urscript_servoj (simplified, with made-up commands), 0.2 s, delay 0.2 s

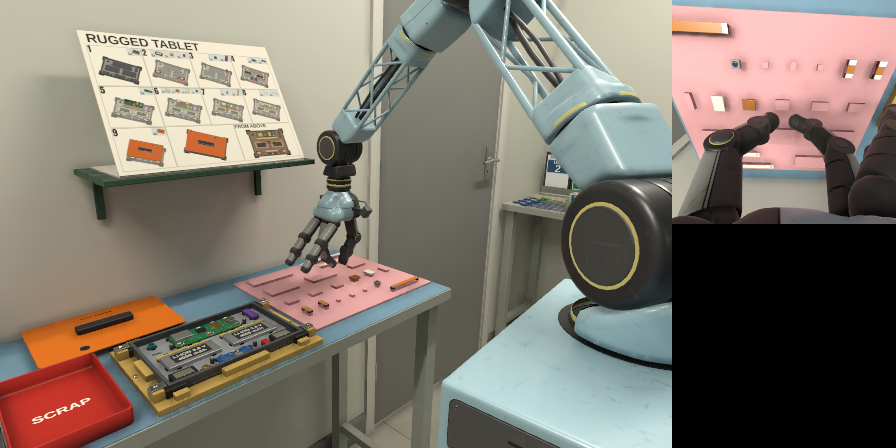R joints 34 42 21 96 -19 43 -89, 731 -231 87, 3 0 -100, 9 100 0, 12, tips 0 -19 176, 30 125 157, 0 17 178, -30 125 157. Torso joints 479. Base. Camera -9 570 461, 66 -71 -25, -73 -68 0
servoj([0.5907, 0.7370, 0.3592, 1.6839, -0.3376, 0.7579, -1.5516])
rq_move(235)
set_thumb([0.000, -0.019, 0.176])
set_index([0.030, 0.125, 0.157])
set_middle([0.000, 0.017, 0.178])
set_ring([-0.030, 0.125, 0.157])
set_torso([0.479])
set_base([0.000, 0.000, 0.0000])

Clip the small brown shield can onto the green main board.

servoj([0.6546, 0.7863, 0.3519, 1.6221, -0.3468, 0.7700, -1.6277])
rq_move(234)
set_index([0.030, 0.125, 0.156])
